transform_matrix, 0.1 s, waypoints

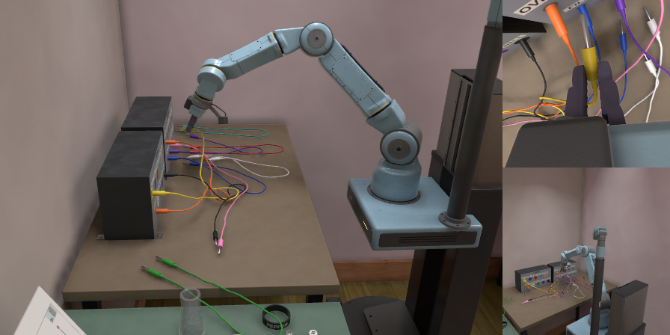R 712 -136 168, 41 -10 -91, -24 -97 0, 12. Base. Camera 621 1401 748, -6 -90 -43, -100 7 1
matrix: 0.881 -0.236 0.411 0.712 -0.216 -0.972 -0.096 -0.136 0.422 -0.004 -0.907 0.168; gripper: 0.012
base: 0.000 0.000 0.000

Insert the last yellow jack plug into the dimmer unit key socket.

matrix: 0.900 -0.151 0.410 0.713 -0.138 -0.989 -0.061 -0.170 0.414 -0.002 -0.910 0.169; gripper: 0.001
